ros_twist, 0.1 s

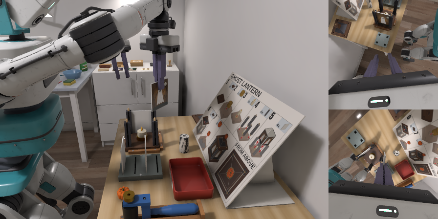R 499 -86 249, 0 0 -100, 63 -78 0, 2. L 390 253 204, 13 -39 -91, -95 -31 0, 36. Camera 353 -786 469, 21 89 -40, 97 -23 0

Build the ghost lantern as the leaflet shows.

right_twist: {linear: {x: -0.011, y: 0.056, z: 0.009}, angular: {x: 0.00, y: 0.00, z: 0.70}}
right_gripper: {position: 0.000}
left_twist: {linear: {x: 0.000, y: 0.000, z: 0.000}, angular: {x: 0.00, y: 0.00, z: 0.00}}
left_gripper: {position: 0.036}
